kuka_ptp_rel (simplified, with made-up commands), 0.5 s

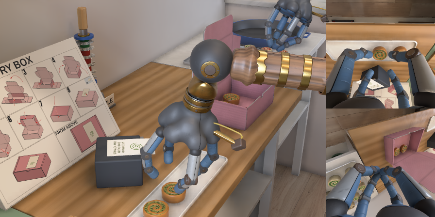R joints -4 1 30 100 33 -95 -51, 584 -303 157, 29 46 -84, 78 39 49, 11, tips 0 -17 177, 8 0 176, -3 14 177, -11 -2 176. L joints -57 -4 79 96 9 -80 -66, 569 435 78, 28 0 -96, -68 70 -20, 70, tips 0 45 179, 45 0 179, 0 -45 179, -45 0 179. Torso joints 624. Base. Camera 158 1192 647, 45 -78 -43, -87 -50 -1

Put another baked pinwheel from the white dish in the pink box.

R: GRIP(10.7)
R: SET_thumb({thumb_x 0.0, thumb_y -2.9, thumb_z 0.1})
R: SET_index({index_x 3.0, index_y -0.9, index_z 1.7})
R: SET_middle({middle_x -0.3, middle_y 2.3, middle_z 1.5})
R: SET_ring({ring_x -3.2, ring_y 1.0, ring_z 1.5})
L: GRIP(69.7)
